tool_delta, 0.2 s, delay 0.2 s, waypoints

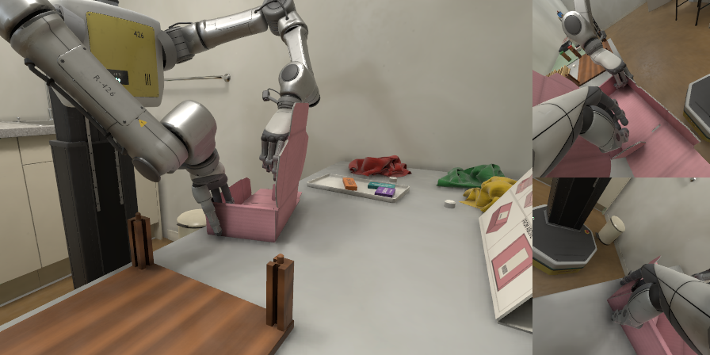R -102 255 603, 25 96 -8, -7 10 99, 34, tips 16 36 136, 27 114 134, 6 59 131, -13 52 120. L 21 162 781, 1 98 18, 42 -17 89, 3, tips 18 -45 131, 25 -65 133, 6 -62 131, -18 -116 129. Base. Camera 1037, 0 24 97, 100 -1 0

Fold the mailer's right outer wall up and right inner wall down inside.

R500500502500500500499t500500499i499499501m500501500r500500500 L488438486529496482518t497512503i500496502m500493504r506510503 B500500500
